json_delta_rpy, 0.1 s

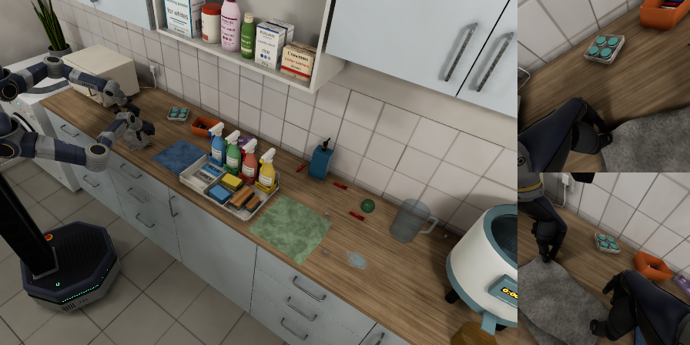R 611 20 57, -5 19 -98, 92 40 3, 34, tips 15 13 124, 15 80 125, 6 43 74, -10 40 66, -21 39 60. L 599 197 30, -20 -26 -94, -88 -38 29, 0, tips 15 -37 125, 16 -53 126, 6 -45 63, -10 -43 56, -22 -42 51. Base. Camera 334 -1471 1197, 41 58 -70, 85 -52 7

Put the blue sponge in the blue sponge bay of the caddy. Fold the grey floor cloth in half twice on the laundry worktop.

{"right": {"position": {"x": 2.0, "y": 0.5, "z": 0.1}, "rotation": {"roll": 0.2, "pitch": 0.2, "yaw": -2.7}}}
